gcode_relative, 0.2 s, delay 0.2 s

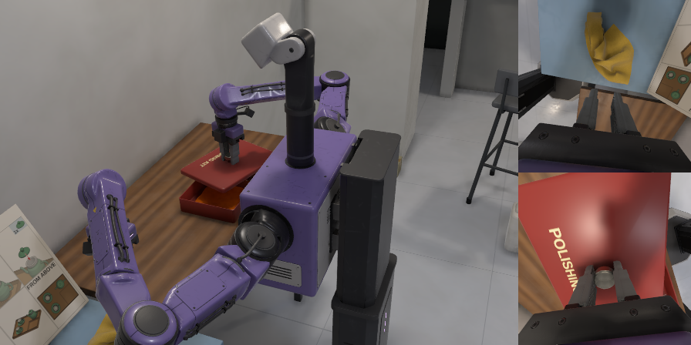R 413 -358 876, 0 -1 -100, -95 32 0, 30. L 362 302 971, 0 0 -100, 100 1 0, 24. Base. Camera -323 1054 1803, 35 -77 -53, -92 -38 -5

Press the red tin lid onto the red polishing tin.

T1 G91 G1 X-2.4 Y19.8 Z-1.0 A0.0 B0.0 C5.2 S0.1
